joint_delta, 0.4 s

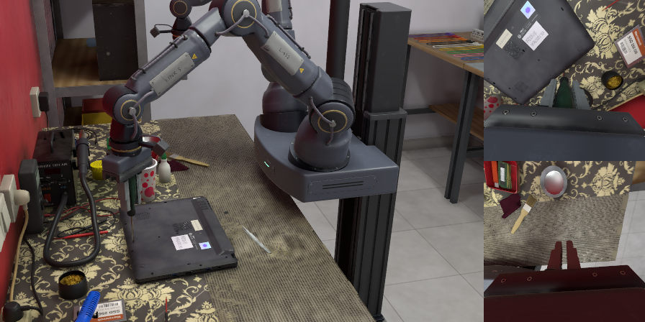R joints 0 3 -23 111 -20 60 -13, 341 -377 233, 0 0 -100, 0 -100 0, 8. L joints -15 49 -42 75 12 60 117, 560 308 148, 0 0 -100, 68 74 0, 26. Torso joints 497. Base. Camera 588 1452 747, -22 -89 -41, -97 23 1

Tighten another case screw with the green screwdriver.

R500500500500500500500501 L473518445502552506709474 B500500500
